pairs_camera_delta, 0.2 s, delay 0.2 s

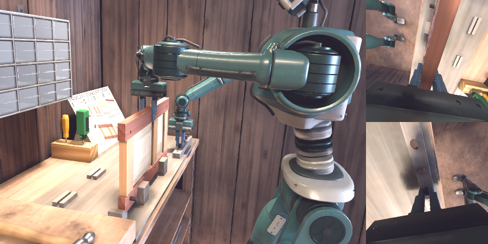R -14 104 1454, -5 97 24, 98 10 -20, 12. L -119 -18 1047, -5 97 25, -98 -10 19, 24. Base. Camera 1279, 5 -97 -24

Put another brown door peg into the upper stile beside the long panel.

R: position x=+1 y=-34 z=-11 rotation rx=+0.3 ry=-0.2 rz=+1.0 grip=-12 | L: position x=+0 y=+1 z=+0 rotation rx=+0.1 ry=-0.1 rz=+0.1 grip=-24 | base forward=+0 left=+0 turn_left=+0.0
